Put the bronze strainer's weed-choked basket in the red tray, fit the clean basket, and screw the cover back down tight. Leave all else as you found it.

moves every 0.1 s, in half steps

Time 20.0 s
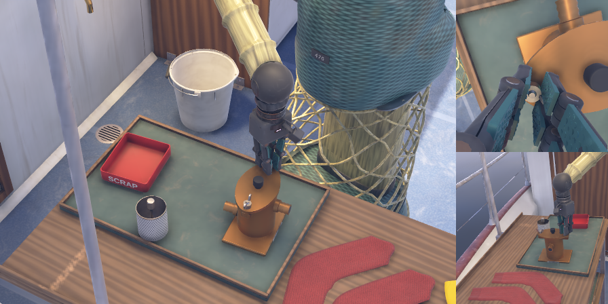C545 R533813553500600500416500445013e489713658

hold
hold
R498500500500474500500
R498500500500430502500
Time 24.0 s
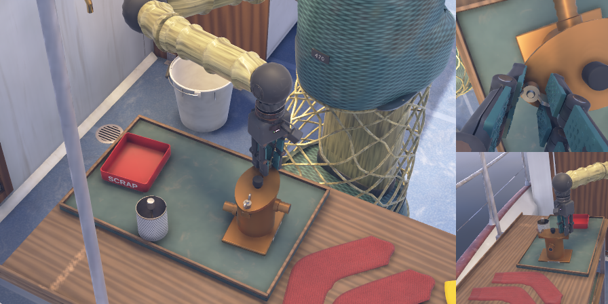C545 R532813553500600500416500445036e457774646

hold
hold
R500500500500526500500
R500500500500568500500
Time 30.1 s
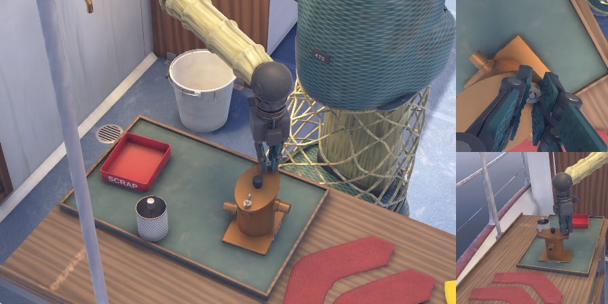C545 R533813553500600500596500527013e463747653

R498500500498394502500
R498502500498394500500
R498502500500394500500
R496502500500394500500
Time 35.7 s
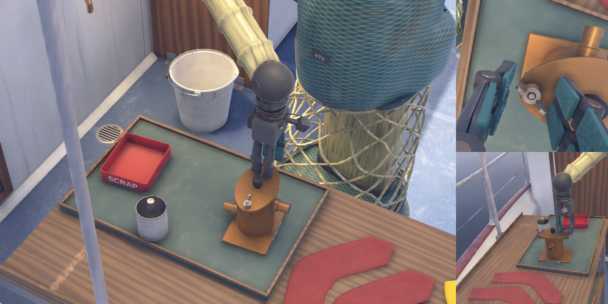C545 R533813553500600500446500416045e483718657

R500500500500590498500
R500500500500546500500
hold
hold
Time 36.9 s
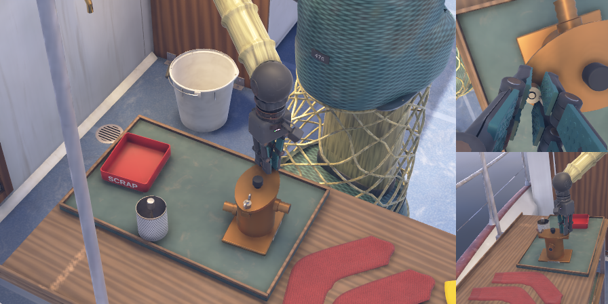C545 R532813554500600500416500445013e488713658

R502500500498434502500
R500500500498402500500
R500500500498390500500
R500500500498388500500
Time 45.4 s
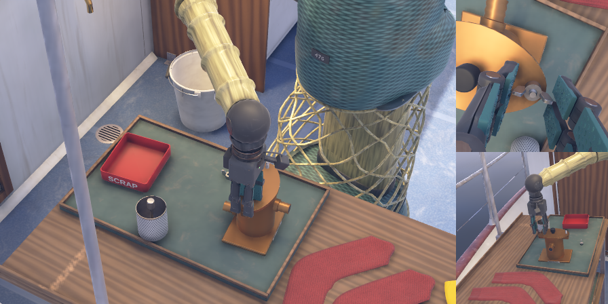C545 R520813524500600500462500408031e485738638

R502500500500500500460e496506500
hold
hold
hold
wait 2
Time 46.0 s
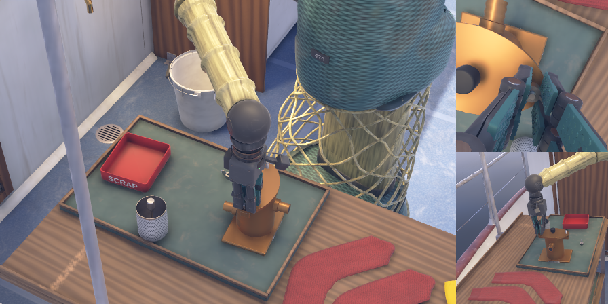C545 R521813524500600500462500408013e484739638

R500498502500454502500
R500498502498408502500
R498498502498392500500
R498498502500392500500
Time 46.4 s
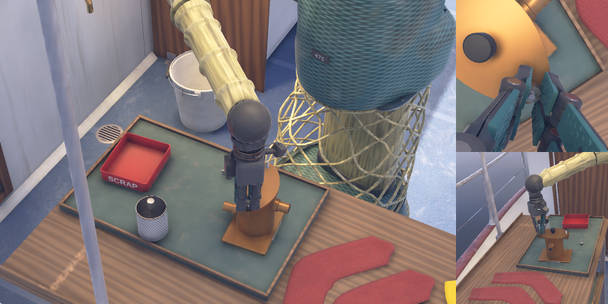C545 R521813524500600500524500403013e481743638

R498498502500392500500
R498498502498394500500
R498498502498396500500
R498498502500396500500
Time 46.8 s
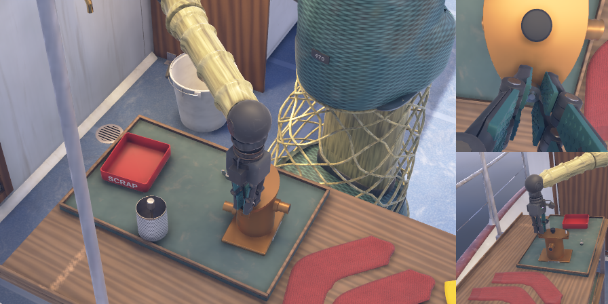C545 R521813524500600500586500450013e478749637

R498498502500396500500
R498498502498396500500
R498498502498396500500
R498498502500396500500
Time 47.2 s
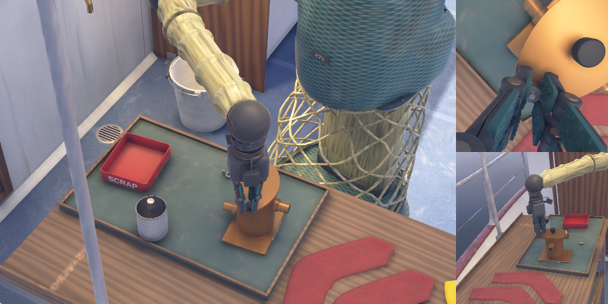C545 R521813524500600500597500525013e475755636

R498500502500396502500
R498500502498396500500
R498500502498396500500
R496500502500396500500
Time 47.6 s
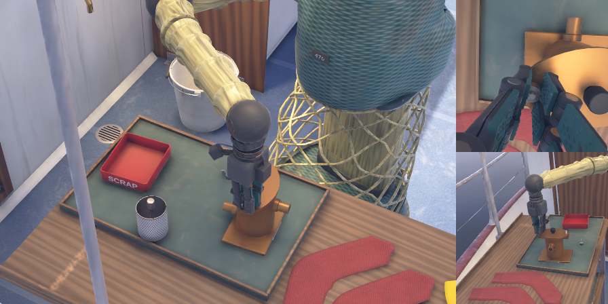C545 R521813524500600500559500581013e473760636

R496500502500396502500
R496500502498396502500
R496500502498396502500
R496500502500396500500
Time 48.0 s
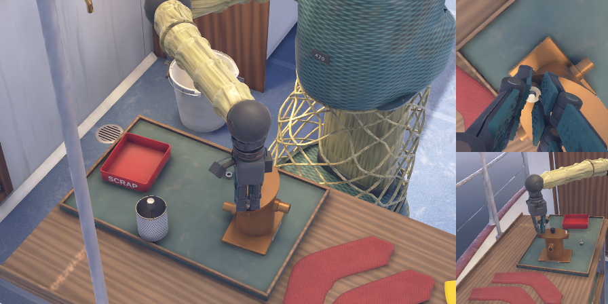C545 R521813524500600500475500597013e472764635

R498500502500396500500
R498500502500396502500
R496500502498396502500
R496500502498396500500
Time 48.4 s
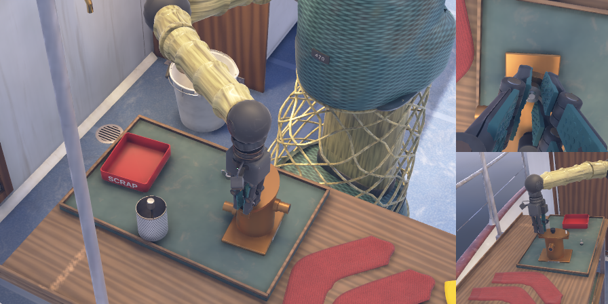C545 R521813524500600500414500551013e472767634

R496500502500396500500
R496500502500396502500
R496500502500400502500
R496500502500434500500
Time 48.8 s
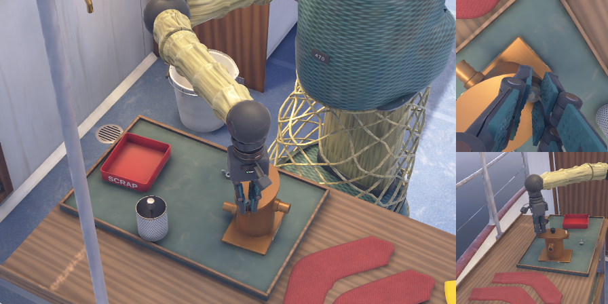C545 R521813524500600500402500479013e472770633

R496500502500476500500
hold
hold
R496500502500502502532
hold
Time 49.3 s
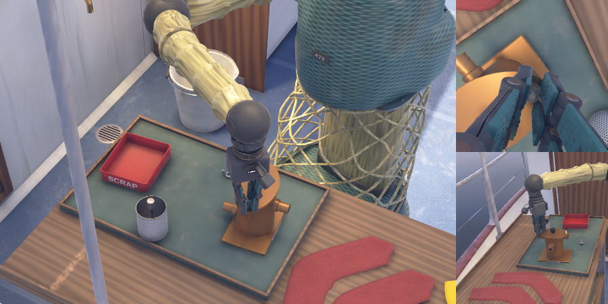C545 R521813524500600500403500475014e472770633

R496500502500500500500
hold
hold
R504498498
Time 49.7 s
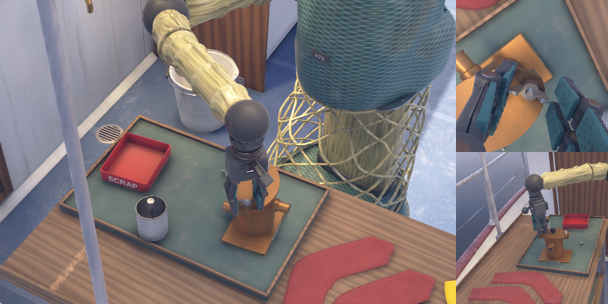C545 R520813524500600500403500475045e471771634

R504498498500520500500
R500500500500560500500e502482504
R498500502500590500500
R500498502500600500500
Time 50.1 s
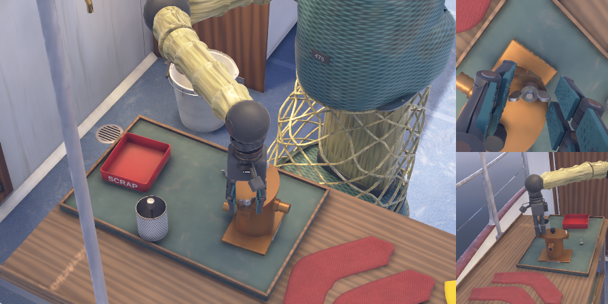C545 R520813524500600500401500514045e472768634

R502498500502600500500
R502502500502600500500
R500500500500600500500
R498498500500602500500
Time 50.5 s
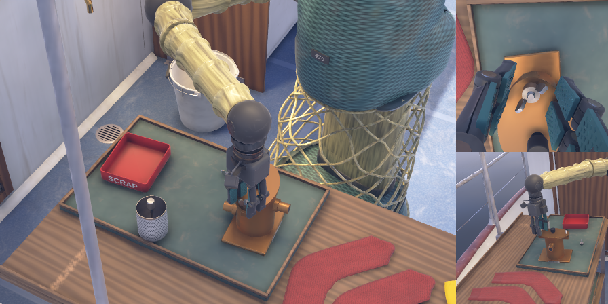C545 R521813524500600500437500578045e473764635

R500498500500602498500
R502500500500602498500
R500500500502604500500
R500498500502606500500
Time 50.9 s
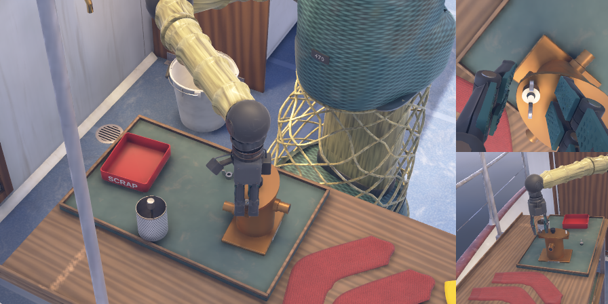C545 R520813524500600500510500600045e474759636

R502500500500606500500
R502500500500604500500
R500498500500604500500
R500500500500606498500
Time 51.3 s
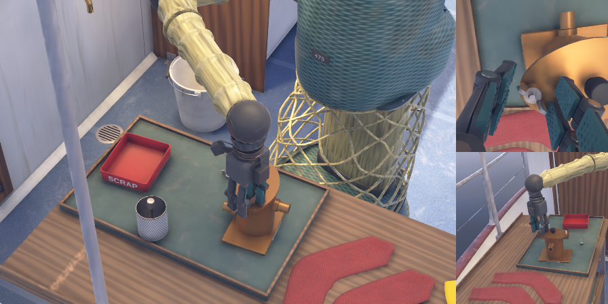C545 R520813524500600500578500563045e476754636

R502498502500606498500
R500500500502606500500e510480501
R502500500502606500500
R502500500500606500500
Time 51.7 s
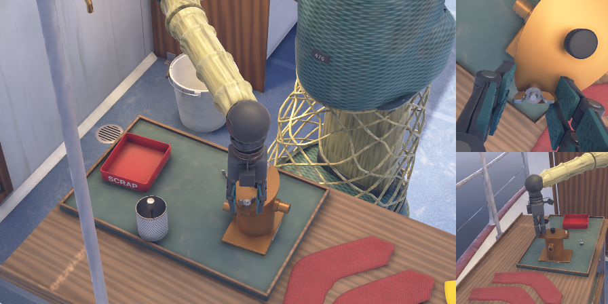C545 R520813524500600500599500487045e478749637

R502498500500604500500
R500498500500604500500
R500500500500606498500
R500500502502606498500
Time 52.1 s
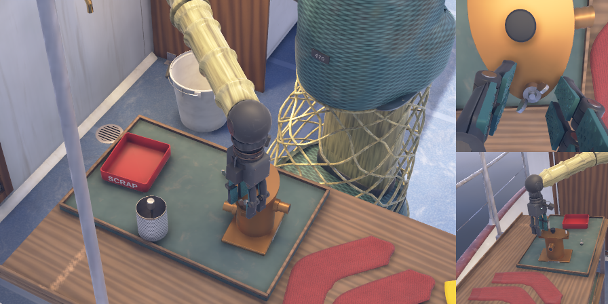C545 R521813524500600500560500420045e481743638

R500498500502606500500
R502498500500606500500
R504498500500606500500
R500498500502608500500
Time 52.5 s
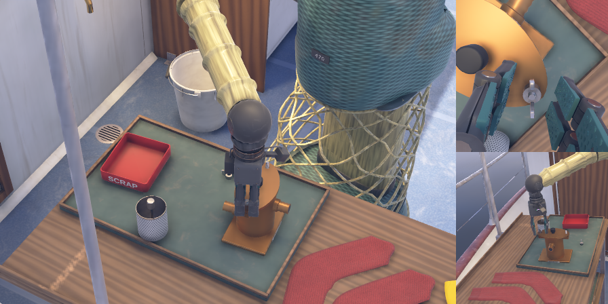C545 R521813524500600500485500401045e487736639

R500500498502610498500
R502500500500610500500e540458502
R502500502500590500500e542458502
R502496500500566500500
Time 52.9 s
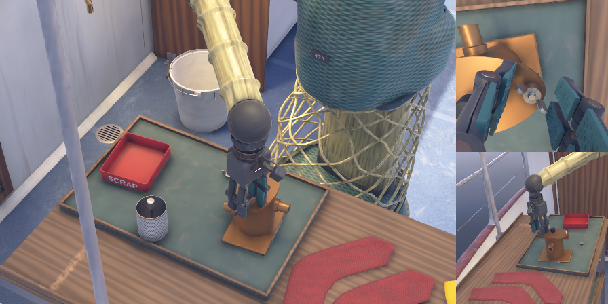C545 R521813524500600500420500440045e495728639

R500500500500552500500
R500502500500548500500e560460499
R502498500500540500500e596442495
R506494499500522500500e570462496
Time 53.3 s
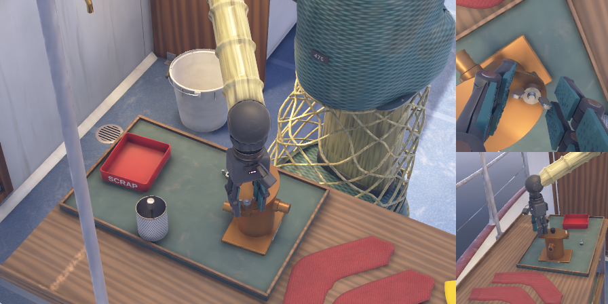C545 R520814524500600500404500473045e507719638

hold
R492502501
hold
hold
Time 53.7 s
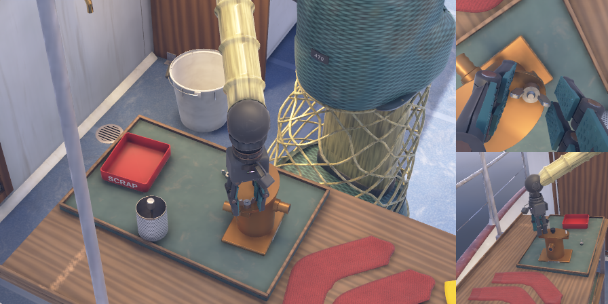C545 R520813524500600500403500476045e510718638

R504500500
R502500500
hold
hold
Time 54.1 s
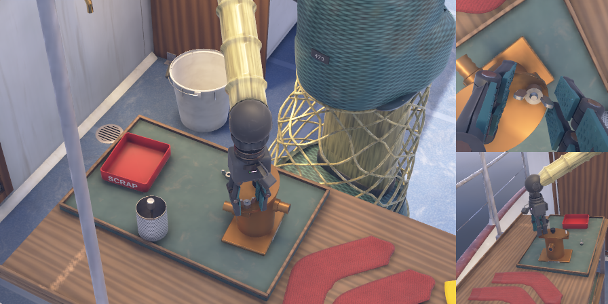C545 R521813524500600500403500475045e510718638

R502498500
hold
hold
R498500502
R494500503
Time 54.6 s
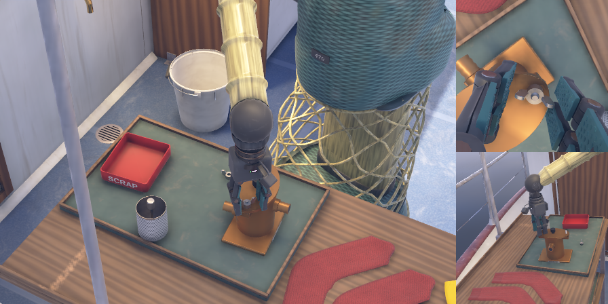C545 R521813524500600500403500475045e510718638

R494500503
hold
hold
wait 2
R498500500
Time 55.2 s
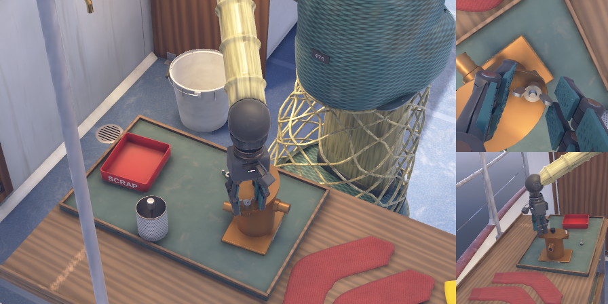C545 R520813524500600500403500475045e510718639

R496500500
hold
hold
hold
R500500500500500500460
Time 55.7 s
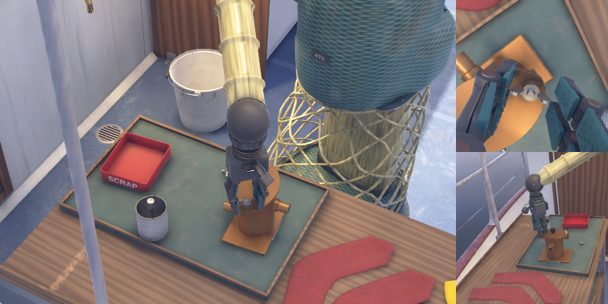C545 R520813524500600500403500475045e510718639

R500500500500500500460
R500498500500500500460
R500498500500500500474
hold
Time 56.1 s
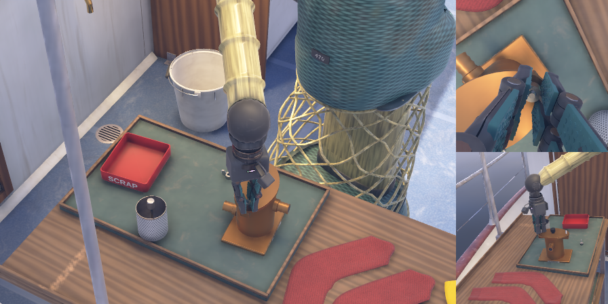C545 R520813524500600500403500475013e510718639

hold
R498498500500488500500
R498498500498448502500
R498498500498410502500
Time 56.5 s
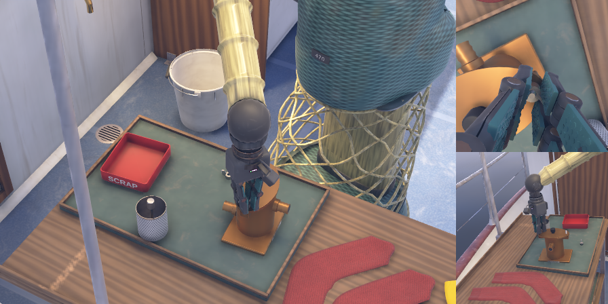C545 R520813524500600500409500459013e507719639

R498498502498392500500
R496498502500388500500
R496498502500388500500
R496498502498388500500e458530502
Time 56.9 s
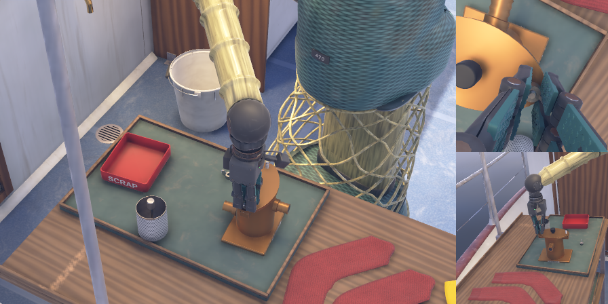C545 R520813524500600500478500403013e496726639

R496498502498388500500
R496498502498388502500
R496498502498388502500
R496500502500388500500
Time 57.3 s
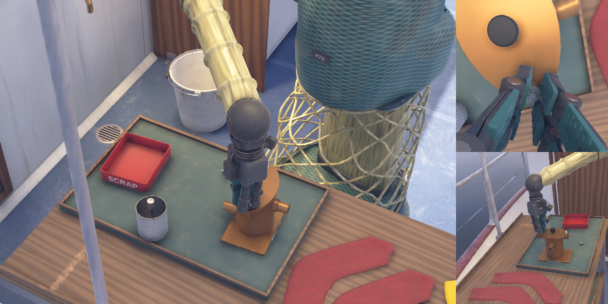C545 R520813524500600500558500418013e488733639

R496500502500388500500
R496500502500390500500
R496500502498390500500
R496500502498392500500
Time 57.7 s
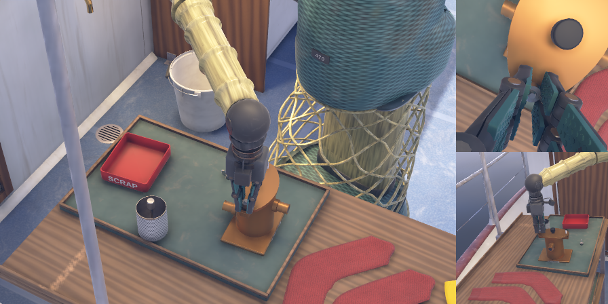C545 R520813524500600500597500477013e482741638

R496500502500394500500
R496500502500394502500
R496500502498392502500
R496500504498394500500
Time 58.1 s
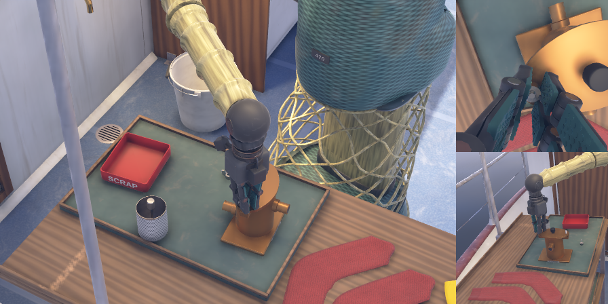C545 R520813524500600500584500554013e478748638

R494500503500394500500e488522499
R494500503500394502500
R496500502500394502500
R496500502500392502500
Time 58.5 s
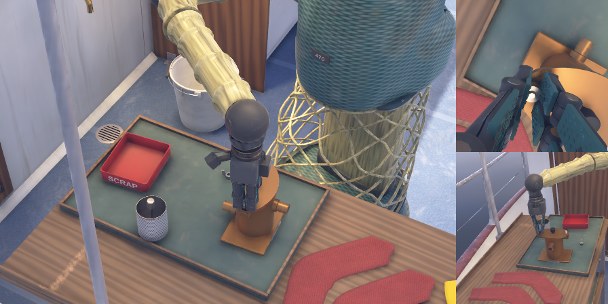C545 R520813524500600500511500599013e475753637

R496500502498392502500
R496500504498394502500
R494500505500394500500
R494500503500394500500
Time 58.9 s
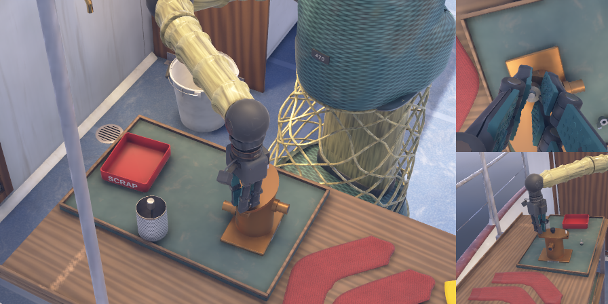C545 R520813524500600500444500583013e473759636

R496500502500394502500
R496500502498396502500
R496500504498398502500
R496500504500398502500e492534495
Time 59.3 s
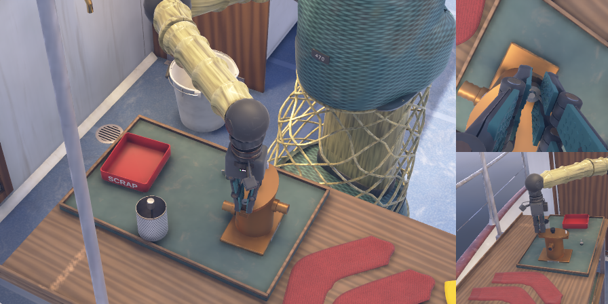C545 R520812524500600499401500511013e472763636

R496500504500406502500
R496500502500440500500
hold
hold
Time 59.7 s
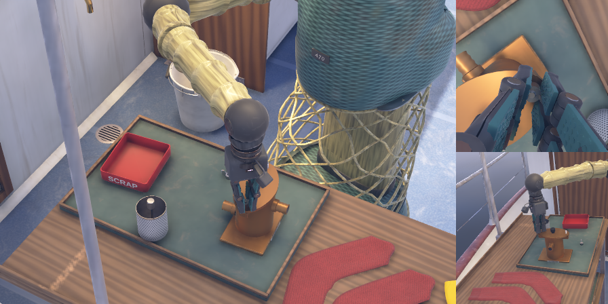C545 R520812524500600500403500475013e471768635

hold
R498500502500500502532
hold
hold
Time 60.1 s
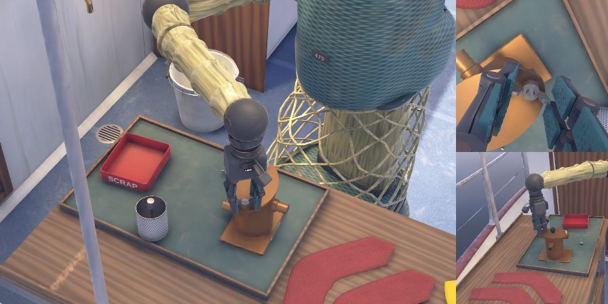C545 R519812524500600500403500475045e471767635

hold
R502500500502522500500e506482501
R502500500502562498500
R502498500500590498500
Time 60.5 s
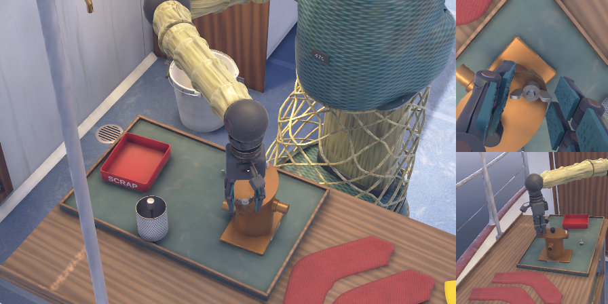C545 R520813524500600500400500505045e472765635

R500500502500600500500
R500500502502602500500
R500498500502604500500
R500498498500604500500
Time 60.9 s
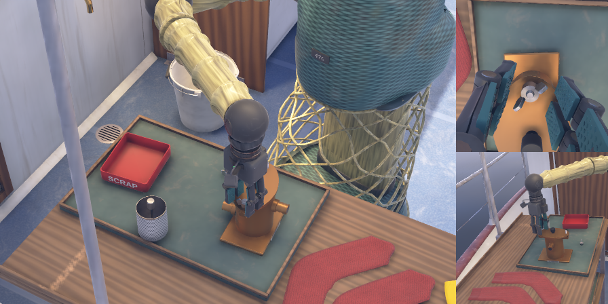C545 R519813524500600500426500567045e473760636

R500498500500604500500
R500500502500604500500
R502500500500606498500
R502500500500606498500
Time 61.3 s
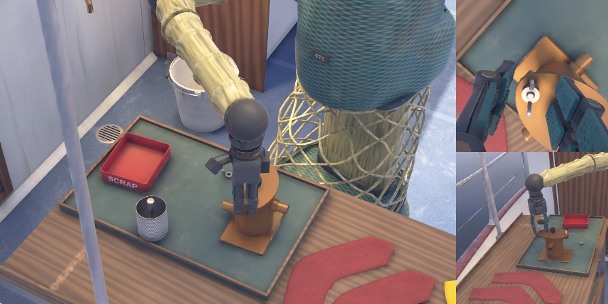C545 R520813524500600500506500600045e474755637

R500500500502606500500
R500498500502606500500
R502498500500604500500
R502498500500604500500e516466505
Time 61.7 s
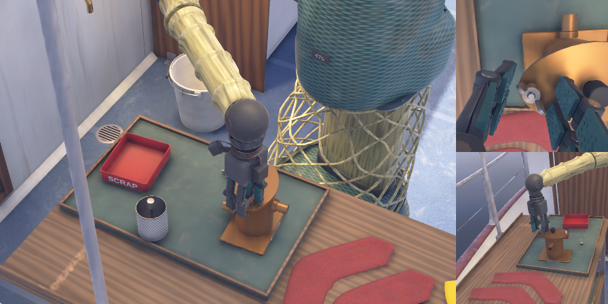C545 R520813524500600500575500566045e477750637

R500498500500606498500
R502500500500606498500
R500500500502606500500
R500500500502604500500
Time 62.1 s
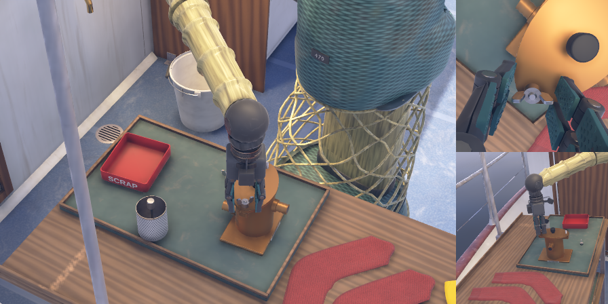C545 R519813524500600500600500492045e481743638

R502498500500604500500
R502498500500606500500
R500498500500606500500
R502500500500608498500e530462503
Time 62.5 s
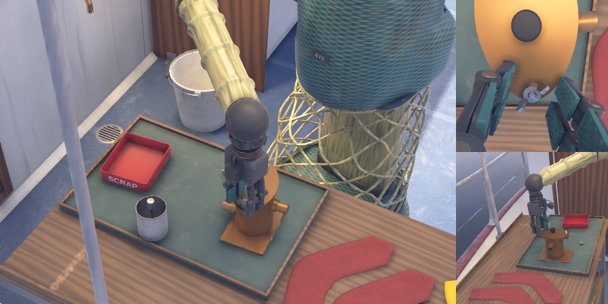C545 R520813524500600500563500423045e485736639

R502500500500610498500
R500498500502610500500
R500498500502610500500
R502498500502610500500
